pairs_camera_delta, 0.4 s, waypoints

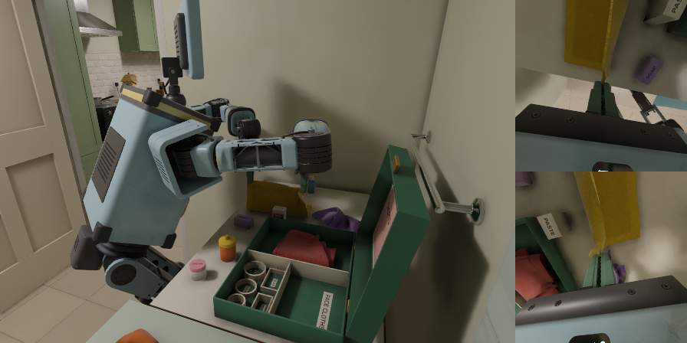R 172 63 1110, 0 93 36, 36 -34 87, 3. L -29 34 1183, 1 94 35, -35 33 -88, 3. Base. Camera 1389, 0 -93 -36

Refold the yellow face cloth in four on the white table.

R: position x=+31 y=+41 z=+78 rotation rx=-22.7 ry=-3.0 rz=+7.8 grip=-3 | L: position x=+23 y=+41 z=+79 rotation rx=-22.5 ry=-3.2 rz=+7.9 grip=-1 | base forward=+0 left=+0 turn_left=+0.0
